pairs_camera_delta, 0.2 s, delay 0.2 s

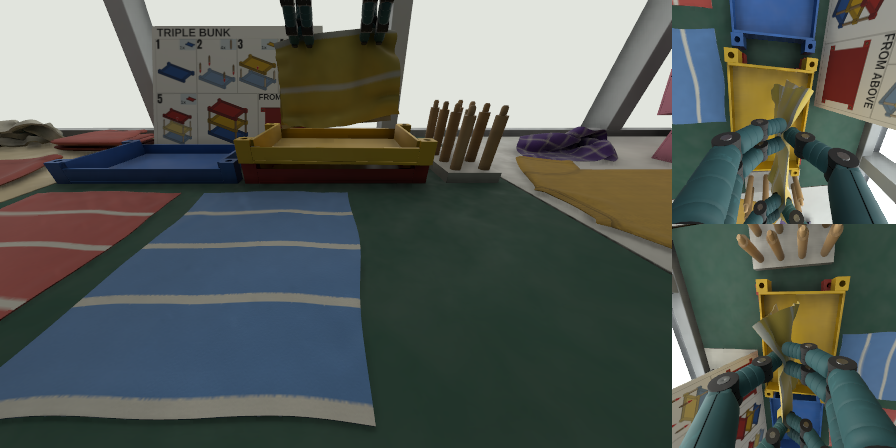R 55 -297 348, 0 77 64, 1 64 -77, 0, tips 0 -9 145, 12 6 144, -12 6 144. L -53 -294 350, 0 77 64, 0 -64 77, 0, tips 0 8 145, 12 -6 144, -12 -6 144. Base. Head 0 32. Camera 144, 0 -85 -53

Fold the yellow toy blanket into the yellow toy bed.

R: position x=+0 y=+0 z=+0 thumb thumb_x=+0 thumb_y=+3 thumb_z=-1 index index_x=+0 index_y=-3 index_z=-1 middle middle_x=+0 middle_y=-3 middle_z=-1 | L: position x=+0 y=+0 z=+0 thumb thumb_x=+0 thumb_y=-2 thumb_z=-1 index index_x=+0 index_y=+3 index_z=-2 middle middle_x=+0 middle_y=+3 middle_z=-2 | base forward=+0 left=+0 turn_left=+0.0
